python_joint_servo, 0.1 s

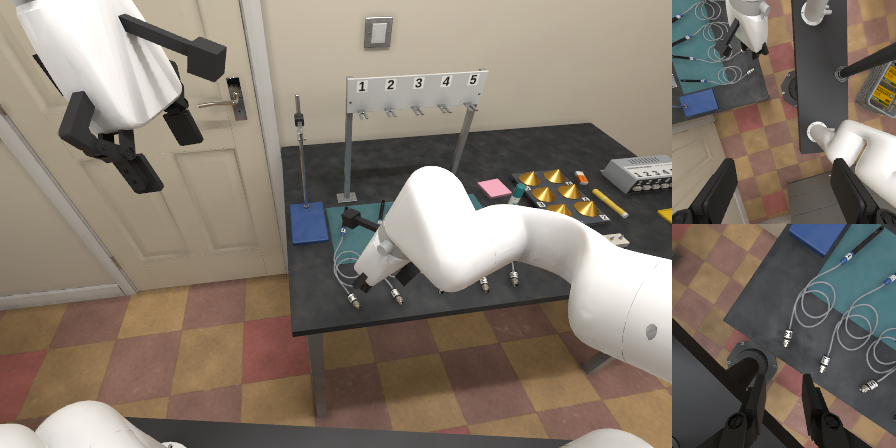R joints 22 -26 19 142 13 46 -12, 361 -50 171, 21 21 -95, 71 -71 1, 37. L joints 31 -26 -8 83 11 120 -64, 280 201 484, -6 -22 -97, -100 7 5, 89. Camera -21 4 689, 71 3 -71, 5 -100 0
right.servo_j([0.382, -0.455, 0.337, 2.482, 0.229, 0.799, -0.215])
right.gripper.move(0.037)
left.servo_j([0.547, -0.448, -0.147, 1.456, 0.192, 2.092, -1.120])
left.gripper.move(0.089)

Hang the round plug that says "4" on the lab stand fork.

right.servo_j([0.307, -0.368, 0.471, 2.589, 0.187, 0.536, 0.041])
